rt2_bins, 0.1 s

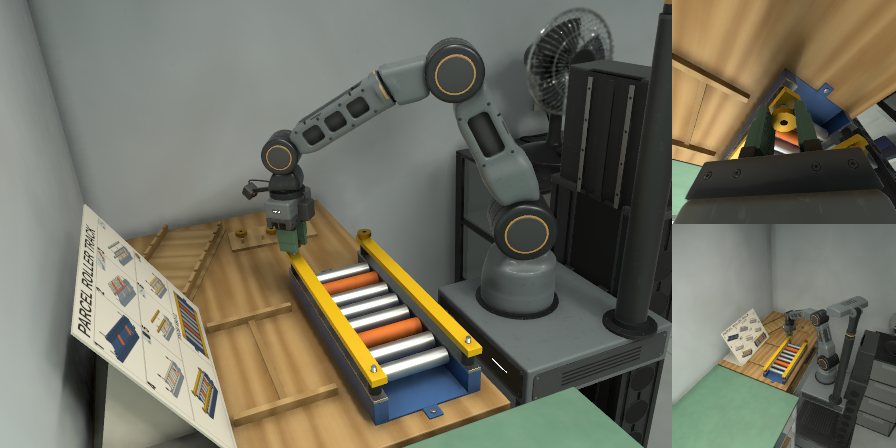R 454 -197 109, 0 0 -100, -70 -72 0, 27. Base. Camera 691 813 616, -28 -86 -42, -94 34 -8

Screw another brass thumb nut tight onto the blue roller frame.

0 128 128 127 128 128 128 255 128 128 128
